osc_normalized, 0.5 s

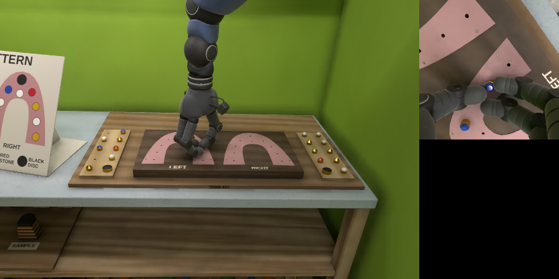R 715 -132 44, 1 0 -100, -94 35 -1, 0, tips 0 -15 159, 15 14 160, -15 0 154. Base. Camera 10 -442 484, 82 33 -47, 39 -92 4

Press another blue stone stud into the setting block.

[0.000, 0.000, 0.052, 0.000, 0.000, 0.000, 0.94, 0.000, -0.113, 0.059, 0.000, 0.120, 0.045, 0.000, 0.025, 0.003, 0.000, 0.000, 0.000]
